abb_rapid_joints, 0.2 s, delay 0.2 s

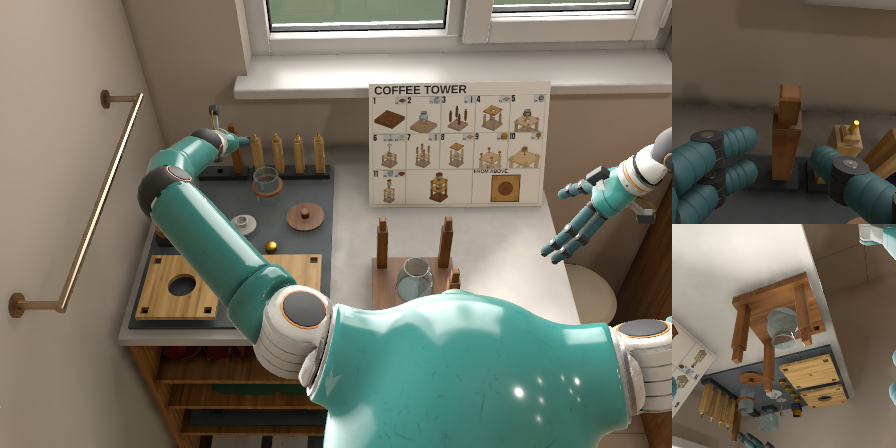R joints 61 86 -21 131 -61 76 79, 328 -172 1133, 14 53 -84, -97 24 0, 126, tips 0 -75 146, 12 74 147, -12 74 147. L joints 91 72 -114 63 -77 10 -70, 694 522 964, 79 7 -61, 9 -100 1, 32, tips 0 25 146, 12 -24 146, -12 -24 146. Torso joints 485. Base. Camera -471 95 1971, 67 10 -74, 11 -99 -4
T_ROB_R: MoveAbsJ [61.0,86.4,-21.4,130.7,-61.0,76.0,78.6], vmax, fine, tool0;
T_ROB_R: g_MoveTo 126.1;
T_ROB_R: Set_thumb [0.0,-74.9,145.6];
T_ROB_R: Set_index [11.5,73.7,146.7];
T_ROB_R: Set_middle [-11.5,73.7,146.7];
T_ROB_L: MoveAbsJ [91.1,72.1,-114.2,62.6,-77.4,9.8,-69.6], vmax, fine, tool0;
T_ROB_L: g_MoveTo 31.8;
T_ROB_L: Set_thumb [0.0,24.9,145.9];
T_ROB_L: Set_index [11.5,-24.3,146.4];
T_ROB_L: Set_middle [-11.5,-23.7,146.2];
Set_torso [484.7];
Set_base [0.0,0.0,0.0];

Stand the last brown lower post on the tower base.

T_ROB_R: MoveAbsJ [61.1,86.3,-21.5,130.7,-61.0,76.0,78.6], vmax, fine, tool0;
T_ROB_L: MoveAbsJ [88.6,70.8,-110.6,59.9,-74.9,11.0,-73.6], vmax, fine, tool0;
T_ROB_L: Set_thumb [0.0,25.1,145.4];
T_ROB_L: Set_index [11.5,-24.4,146.3];
T_ROB_L: Set_middle [-11.5,-23.4,146.5];
